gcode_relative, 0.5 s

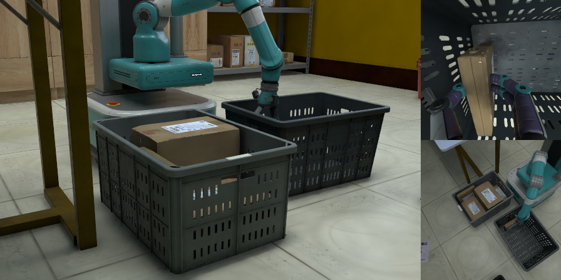R 400 254 181, 0 -6 -100, 4 100 -6, 30, tips 0 -41 121, 10 4 119, -10 4 119. Camera 1524 -701 557, -81 52 -28, 54 84 1

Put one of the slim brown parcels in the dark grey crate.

G91 G1 X0.2 Y-2.2 Z3.8 A0.0 B0.0 C0.0 S38.0
M100 (thumb) 0.0 -35.1 5.3
M100 (index) 0.0 25.1 14.6
M100 (middle) 0.0 25.2 14.8
